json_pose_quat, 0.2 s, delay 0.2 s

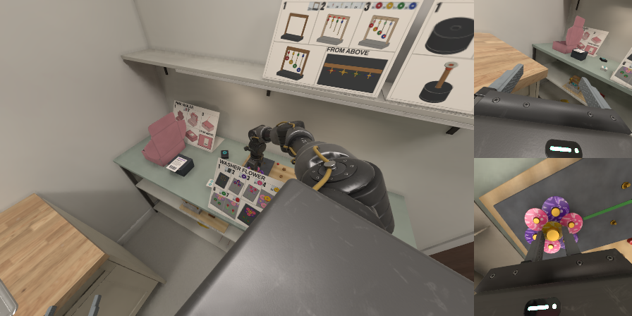R 458 -618 57, 0 0 -100, 9 -100 0, 35. L 489 256 162, 82 -58 -7, -58 -81 -5, 110. Base. Head -48 45. Camera 105 -61 823, 47 -53 -71, -74 -67 0
{"right": {"position": [0.458, -0.618, 0.057], "rotation": [0.001, 0.999, 0.044, 0.000], "gripper": 0.035}, "left": {"position": [0.489, 0.256, 0.162], "rotation": [0.190, 0.692, -0.238, 0.655], "gripper": 0.110}, "base": [0.000, 0.000, 0.000], "head": [-0.837, 0.785]}

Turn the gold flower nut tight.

{"right": {"position": [0.457, -0.617, 0.057], "rotation": [0.001, 0.999, 0.052, 0.000], "gripper": 0.000}}
